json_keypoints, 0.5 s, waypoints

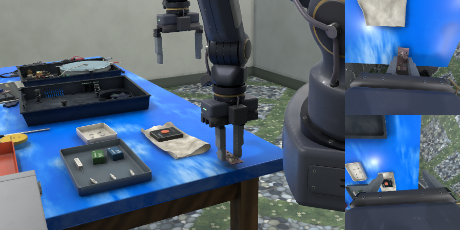R 542 -372 176, 0 0 -100, -66 -75 0, 110. L 313 -84 27, 0 0 -100, -70 -72 -1, 28. Camera 70 742 389, 39 -87 -30, -92 -40 -5
{"right": {"points": [541.5, -372.8, 296.4, 584.8, -324.0, 176.7, 498.8, -420.8, 176.1]}, "left": {"points": [312.4, -84.3, 147.3, 296.3, -101.0, 27.2, 329.4, -66.8, 27.4]}}

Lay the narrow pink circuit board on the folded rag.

{"right": {"points": [541.5, -372.6, 296.5, 584.8, -323.9, 176.8, 498.8, -420.7, 176.2]}, "left": {"points": [393.8, -115.5, 185.0, 379.1, -131.7, 64.9, 409.5, -98.3, 65.1]}}
